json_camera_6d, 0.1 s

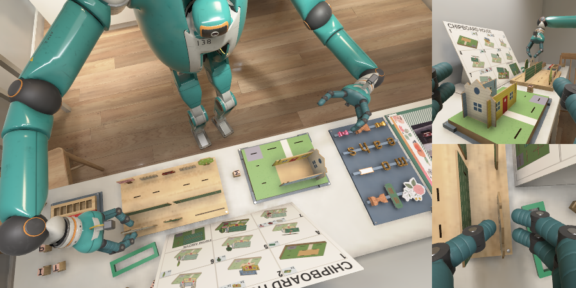R -238 234 570, 45 32 83, 21 87 -45, 16, tips 0 -17 145, 12 16 146, -12 16 147. L 376 -93 639, -71 58 -39, -70 -64 32, 105, tips 0 61 146, 12 -61 146, -12 -60 146. Base. Camera 1524, -3 -36 -93
{"right": {"position": [-0.238, 0.234, 0.570], "rotation": [0.865, -0.379, -0.327, 0.211, 0.869, -0.448], "gripper": 0.016, "thumb": [0.000, -0.017, 0.145], "index": [0.012, 0.016, 0.146], "middle": [-0.012, 0.016, 0.147]}, "left": {"position": [0.376, -0.093, 0.639], "rotation": [0.069, -0.501, -0.863, -0.698, -0.642, 0.317], "gripper": 0.105, "thumb": [0.000, 0.061, 0.146], "index": [0.012, -0.061, 0.146], "middle": [-0.012, -0.060, 0.146]}, "base": [0.000, 0.000, 0.000]}

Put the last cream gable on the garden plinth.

{"right": {"position": [-0.239, 0.241, 0.587], "rotation": [0.869, -0.377, -0.319, 0.212, 0.868, -0.450], "gripper": 0.015, "thumb": [0.000, -0.017, 0.145], "index": [0.012, 0.016, 0.146], "middle": [-0.012, 0.015, 0.147]}, "left": {"position": [0.376, -0.093, 0.638], "rotation": [0.067, -0.503, -0.862, -0.698, -0.641, 0.320], "gripper": 0.105, "thumb": [0.000, 0.061, 0.146], "index": [0.012, -0.061, 0.146], "middle": [-0.012, -0.061, 0.146]}, "base": [0.000, 0.000, 0.000]}
